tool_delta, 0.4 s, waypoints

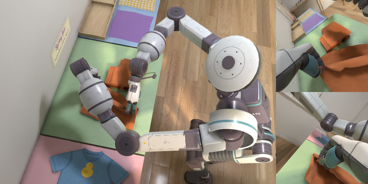R 57 1549 822, -8 95 -31, -26 -32 -91, 0, tips 22 52 151, 30 70 154, 6 70 154. L -178 1523 953, -6 96 -27, -25 -27 -93, 0, tips 18 -52 151, 26 -69 154, 6 -68 153. Base. Camera 2389, 5 85 52, 100 -6 0

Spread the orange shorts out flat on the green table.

R499484504494500499500t503523490i499482493m500492497 L501474507493500500500t506477491i503521491m501507497 B500500500
